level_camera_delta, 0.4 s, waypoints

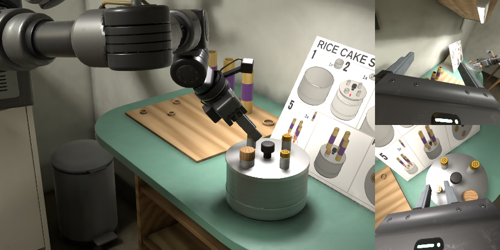R 130 589 1176, 62 77 13, 21 0 -98, 32. L -71 373 1721, 92 7 -38, -38 3 -92, 110. Camera 734, 0 44 90, 100 1 0

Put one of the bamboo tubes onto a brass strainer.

R497471538500500500524 L500500500500501500500
